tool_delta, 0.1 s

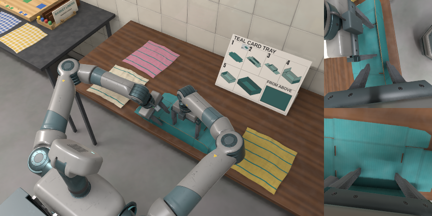R 74 1242 897, 0 100 0, 78 0 -62, 127. L -37 1191 934, 38 91 18, -54 38 -75, 60. Base. Camera 1257, -3 77 64, 100 4 0

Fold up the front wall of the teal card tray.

R498500506498499499501 L497523502480498495499 B500500500
